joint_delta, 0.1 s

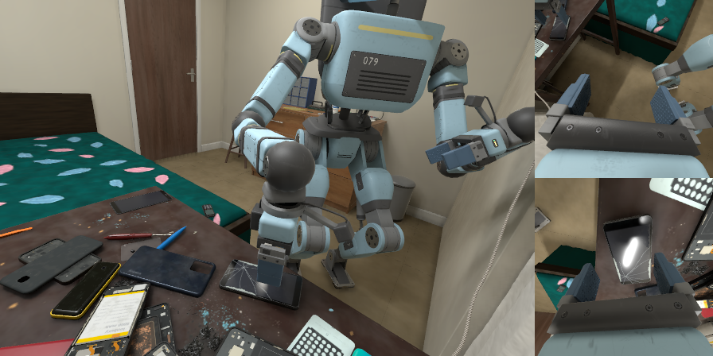R joints 38 30 -23 67 37 -97 118, 686 -448 57, -1 0 -100, 94 -35 -1, 85. L joints 28 2 -27 98 -111 96 -68, 517 -30 212, -24 -79 -57, -90 40 -17, 94. Torso joints 306. Camera 1017 -533 351, -91 15 -39, 12 99 10

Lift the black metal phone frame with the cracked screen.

R499500501502500502501500
